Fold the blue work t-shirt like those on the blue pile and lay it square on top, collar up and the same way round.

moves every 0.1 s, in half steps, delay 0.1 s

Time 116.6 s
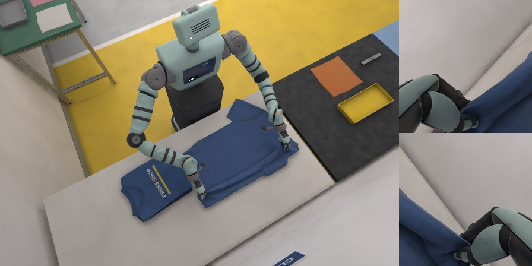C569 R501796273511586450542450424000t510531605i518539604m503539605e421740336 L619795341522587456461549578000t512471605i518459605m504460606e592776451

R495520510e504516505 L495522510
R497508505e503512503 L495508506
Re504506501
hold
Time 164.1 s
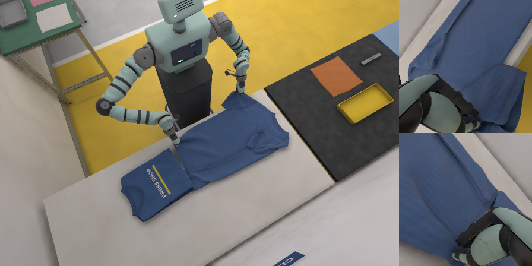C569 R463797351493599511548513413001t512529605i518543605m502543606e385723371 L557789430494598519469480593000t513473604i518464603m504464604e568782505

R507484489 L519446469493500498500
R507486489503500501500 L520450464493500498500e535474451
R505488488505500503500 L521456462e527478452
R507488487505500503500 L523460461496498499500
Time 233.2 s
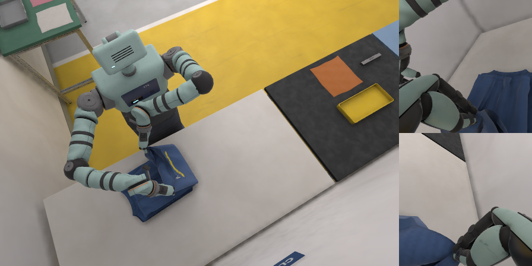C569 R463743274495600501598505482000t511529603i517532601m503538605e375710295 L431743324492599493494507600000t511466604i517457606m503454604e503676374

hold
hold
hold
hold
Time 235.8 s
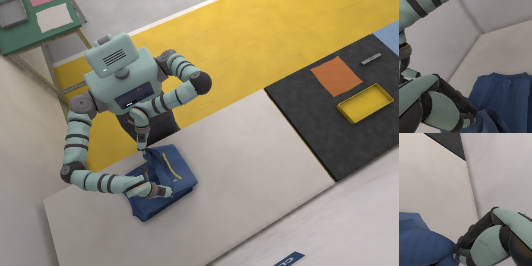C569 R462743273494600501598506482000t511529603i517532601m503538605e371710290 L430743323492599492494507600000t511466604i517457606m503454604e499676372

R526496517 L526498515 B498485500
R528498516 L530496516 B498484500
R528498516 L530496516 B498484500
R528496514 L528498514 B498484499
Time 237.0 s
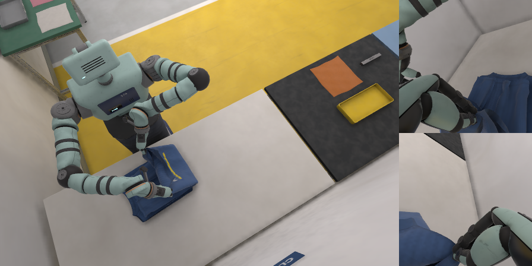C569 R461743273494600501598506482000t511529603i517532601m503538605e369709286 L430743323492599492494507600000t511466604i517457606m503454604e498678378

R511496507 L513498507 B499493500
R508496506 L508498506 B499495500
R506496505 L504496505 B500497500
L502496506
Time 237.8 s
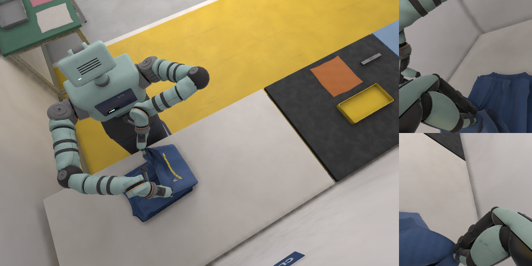C569 R462743273494600501598506482000t511529603i517532601m503538605e369709285 L430743323492599492494507600000t511466604i517457606m503454604e497679380

hold
hold
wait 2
R492504496503500495500 L492504496503500497500
R488510489507500489500 L485510492504500492500
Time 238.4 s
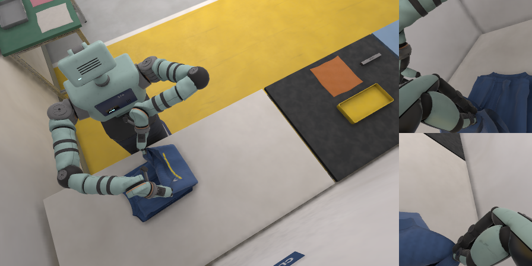C569 R462743273494600501598506482000t511529603i517532601m503538605e369709285 L430743323492599492494507600000t511466604i517457606m503454604e497679380

R481516479510500486500 L474518485507500489500
R475524474513500481500 L468524479510500486500
R473530473516500478500 L466528477512500484500
R473532473518498477500 L466528477511500482500
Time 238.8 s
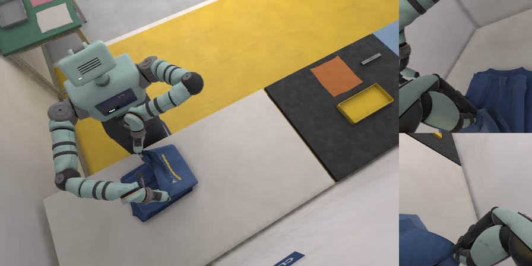C569 R459747269505600508598497482000t511529603i517532601m503538605e363716283 L426748320500600498495502600000t511466604i517457606m503454604e490678371

R472532471517500476500 L466530477511500482500
R473532473516500476500 L466530477512500484500t504484494i499513494
R471532476516500478500 L466532479510500484500
R471534476516500478500 L468532479510500484500t504481492i499515493m501504499
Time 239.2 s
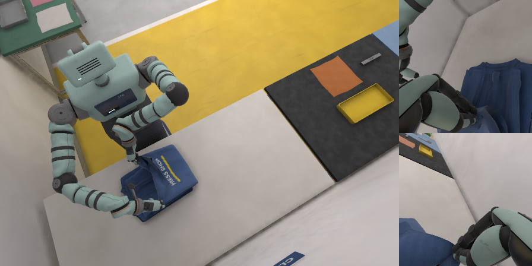C569 R453755263522595521596482481000t511529603i517532601m503538605e353728282 L419755315513599508494493600000t510466604i517457606m503454604e475678359

R471534476513500481500 L468532479508500487500t504479490i498517492m501505498
R472534477512500484500 L469532481507500489500t504482492i498516493m500504498
R474536479512500484500 L469534481507500489500t505479491i499518492m500505498
R474536479511500482500 L471534482507500487500t503486495i498512495m500502499
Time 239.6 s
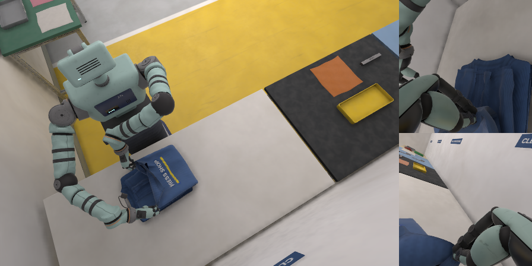C569 R447763257536588531593470478000t511529603i517532601m503538605e347739284 L412763310524596515493487599000t511465604i518457606m504454604e462682351

R473532481512500484500 L473532481507500489500t504485494i498512495m500503499
R476530484510500486500 L474528483506500492500t505482492i499514493m501504498
R482524489507500489500 L480522490504502492500t506486495i502511495m501504499
R487516493506502492500 L486516494503502495500t506486495
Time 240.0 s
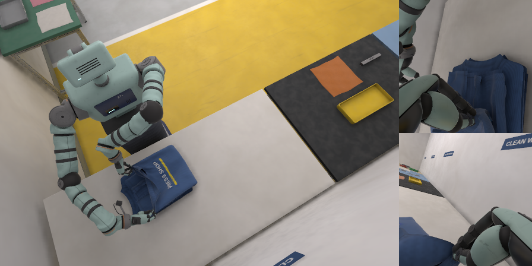C569 R442771253547580538588460475000t511529603i517532601m503539605e345748287 L405770306532593521491481598000t508465604i516459605m503453604e450688346

R493506498 L493506498501500497500i499506497
hold
hold
hold
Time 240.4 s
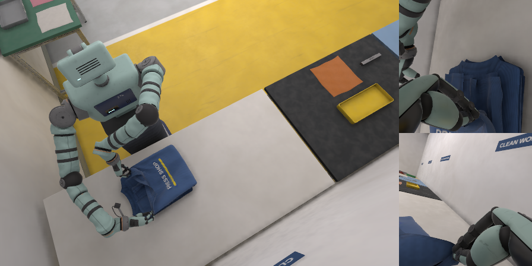C569 R440773251550577540587457474000t511529603i517532601m503539605e345750288 L403773304535591522491480598000t510462603i519466602m504451606e446691345

hold
L501498502
hold
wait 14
R496502499499498498500 L496502499
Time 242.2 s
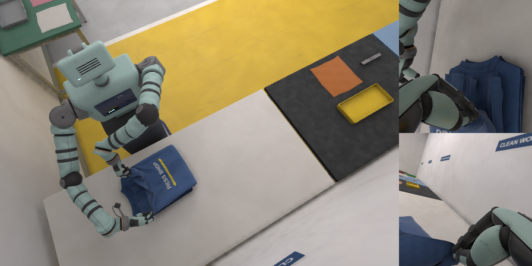C569 R440773251550577540587458474000t511529603i517532601m503539605e345750288 L404773304534591522491480598000t510462603i519466602m504451606e446691345

R491508497 L490508495501502502500
R482514491501500497500 L484514490
R479518488 L479520488501504504500
R477522486503500497500 L479522486499504504500
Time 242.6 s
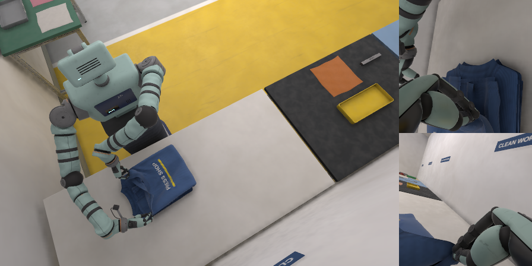C569 R437776249551576541586456474000t511529603i517532601m503539605e345751289 L401776302534592522493479598000t510462603i519466602m504451606e445694344

R477524488 L479524488499504504500e497548490
R480524490501500497500 L481524487501504504500e503562491
R481526487501500497500 L481526487500504506500e504562492
R481524487 L482526489500506506500e501556496
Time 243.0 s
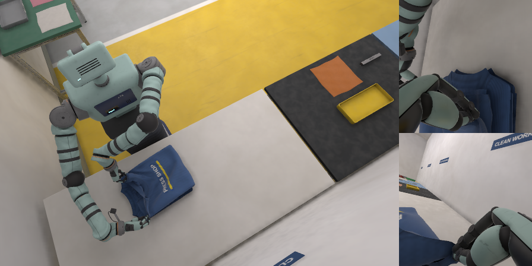C569 R433782246553574542585455473000t511529603i517532601m503539605e346753290 L396782299531592522496478597000t510462603i519466602m504451606e443703342

R481526491 L482528491500506506500t504486494i497505498m500507497e499552498
R481526491499500498500 L482528491500506506500t504489496i498503499m500506498e500556500
R482526491501500497500 L483528493502506506500m500506497e496556501
R488522495 L489520493501504504500e496540501
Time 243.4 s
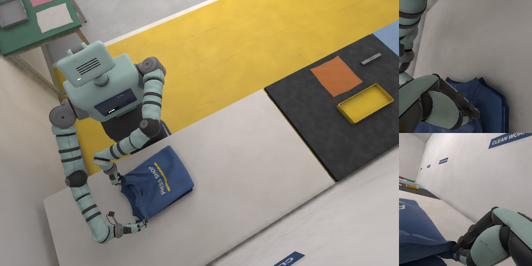C569 R429788243554573542584454473000t511529603i517532601m503539606e349753290 L392788296529593522501477597000t511461603i519465603m504451606e443715342

R491512499 L492514496499502503500i498505498m500507497
R496504501 L496506501499502503500
hold
hold
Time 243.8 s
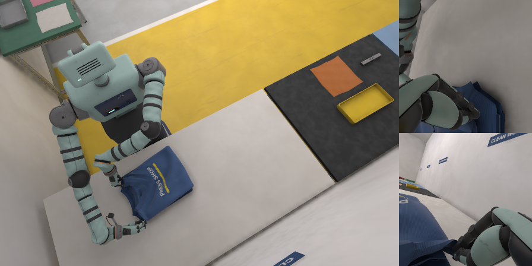C569 R427792242554572543584453473000t511530603i517532601m503539606e353752290 L390792295527594522504476597000t510461603i519465603m503451606e442721342

hold
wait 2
R497494505
hold
R498494507
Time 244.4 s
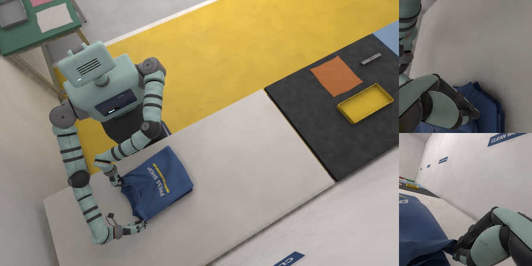C569 R427792242554573543584454473000t511530603i517532601m503539606e353752290 L390792295527594522504476597000t510461603i519466603m503451606e443721342

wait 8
R499496504
hold
L501498502
R495496506499500503500 L498500501497500503500
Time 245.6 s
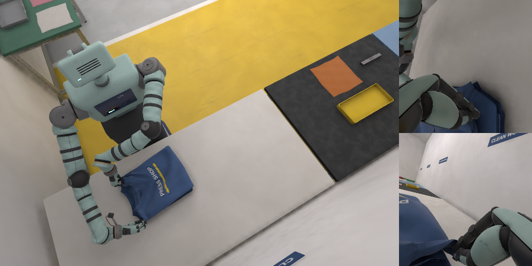C569 R427792242554573543584454473000t511530603i517532601m503539606e353753290 L390792295527594522504476597000t510461603i519466603m503451606e443721342

R493498504495500506500 L496500501495500506500
R491500505495500506500 L496500501494500508500
R490500503495500506500 L497500499494500508500
R492500502495500506500 L497502499494500508500
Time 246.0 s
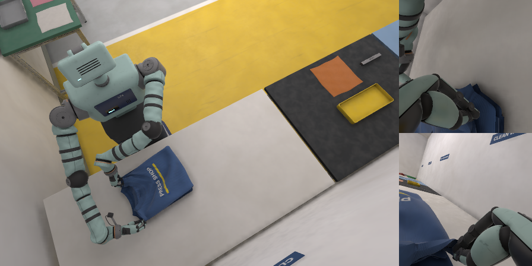C569 R425792242552575541586455474000t511530603i517532601m503539606e350753290 L390792294523595519505479598000t510461603i519466603m503451606e444721342

R493500504495500506500 L496500501494500508500
hold
L501498502
L501498502
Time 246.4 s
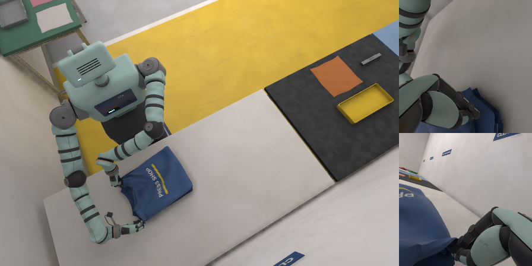C569 R424793242549578539587458475000t511530603i517532601m503539606e348754290 L389793294518597516506483598000t510460603i519466603m503451606e446722342

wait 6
Rt505522490i499492495m501493495 Lt503494498i498501500m500504498
Rt503508497i501508502m500506499 Lt503506500i499490502m500498499
Rt502494501i501521504m500515500 Lt502517502i499480503m500492500
Rt502489502i501523503m501517500 Lt503519502i500480503m501490500
